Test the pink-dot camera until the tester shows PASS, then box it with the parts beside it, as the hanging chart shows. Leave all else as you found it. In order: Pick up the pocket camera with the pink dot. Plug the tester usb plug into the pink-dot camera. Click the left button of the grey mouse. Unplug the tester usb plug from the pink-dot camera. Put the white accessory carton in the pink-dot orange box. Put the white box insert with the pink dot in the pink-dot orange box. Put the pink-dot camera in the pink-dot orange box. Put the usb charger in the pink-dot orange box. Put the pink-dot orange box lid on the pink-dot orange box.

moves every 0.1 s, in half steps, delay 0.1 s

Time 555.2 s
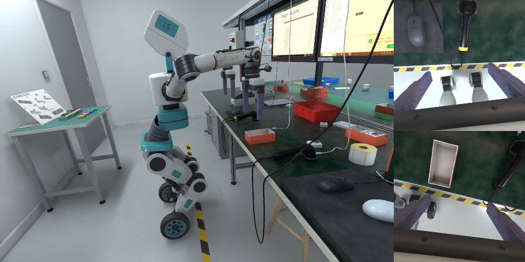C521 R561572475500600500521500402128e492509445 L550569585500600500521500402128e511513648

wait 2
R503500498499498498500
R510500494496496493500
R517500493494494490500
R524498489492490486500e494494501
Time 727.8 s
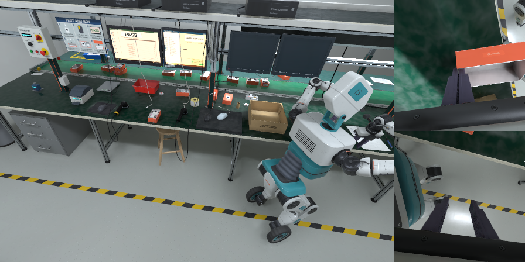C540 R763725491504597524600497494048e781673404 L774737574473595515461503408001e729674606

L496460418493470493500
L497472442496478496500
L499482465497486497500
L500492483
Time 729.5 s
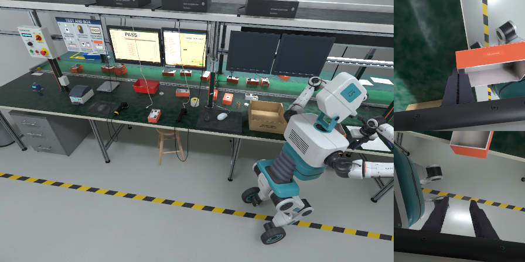C540 R750725486505597524600497491048e767673398 L762729551476597507479501402001e722667595

B465501489
B462500487
B459500486
B455501486
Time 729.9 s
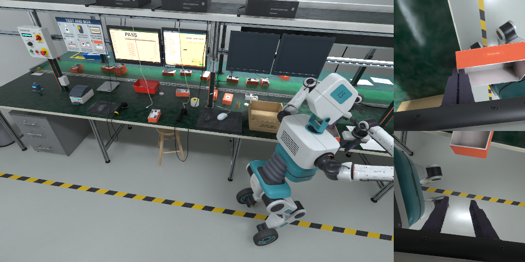C540 R735725479506597524599497487048e749673392 L749729544476597508475501403001e711667590

B452501485
B450501484
B448501483
B445501482
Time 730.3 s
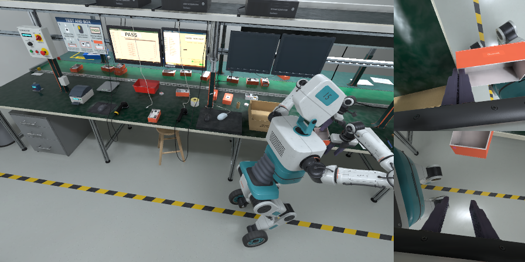C540 R713725472507597524598497482048e724673384 L730729536476597509471501404001e695667584

B442501481
B439501481
B438501480
B436501479
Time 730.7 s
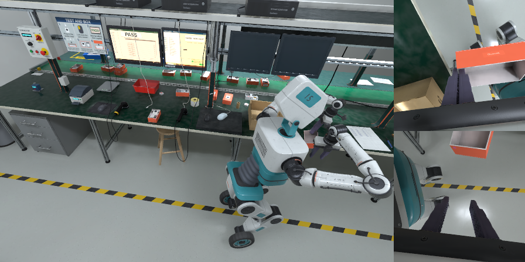C540 R687725464508597523597497477048e693673376 L708729527477597510465501406001e676667577

B434501479
B432501479
B431501478
B429502477
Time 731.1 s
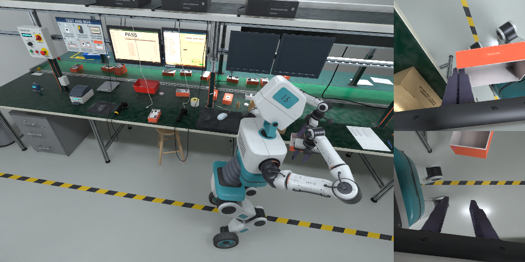C540 R656725457510597523595497470048e657673368 L681729518477597512459501409001e653667571

B428502476
B427502476
B427501477
B426501477
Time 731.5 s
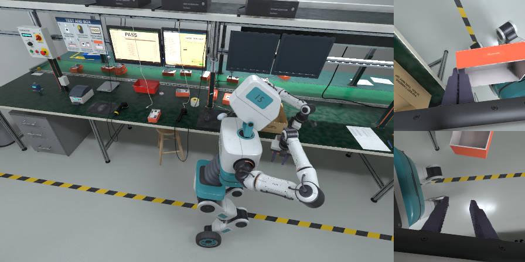C540 R623725452511597522593497463048e618673363 L652729511478597513452501412001e629667565

B425502476
B425502475
B425502476
B425501476
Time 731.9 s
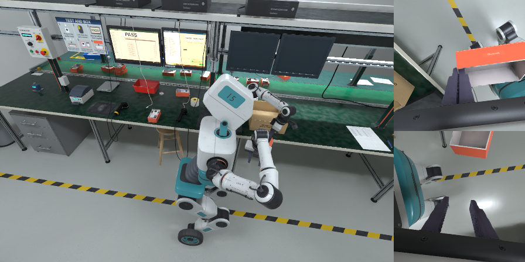C540 R588725449513597521590497456048e576673361 L622729506479597515446501416001e602667562

B425501476
B426502476
B427502476
R500500500 B428502477
